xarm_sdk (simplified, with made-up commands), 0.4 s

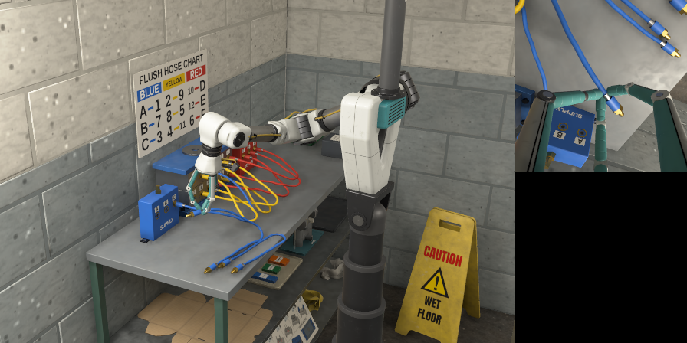R 530 89 139, 18 2 -98, 0 100 2, 2, tips 0 -3 197, 12 9 198, -4 2 197. Base. Camera -618 1538 1027, 50 -78 -38, -84 -55 1
arm.set_servo_cartesian([530.3, 89.5, 139.0, 178.6, 10.3, 179.7])
arm.set_gripper_position(11)
arm.move_thumb(0.0, -3.1, 196.8)
arm.move_index(11.9, 9.4, 198.0)
arm.move_middle(-4.2, 1.6, 197.0)
base.move(0.0, 0.0, 0.0)

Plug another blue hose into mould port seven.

arm.set_servo_cartesian([594.2, -40.2, 163.7, 183.5, 22.6, 152.8])
arm.set_gripper_position(297)
arm.move_thumb(0.0, 29.7, 179.9)
arm.move_index(-32.7, -18.6, 171.1)
arm.move_middle(37.8, -22.3, 169.1)
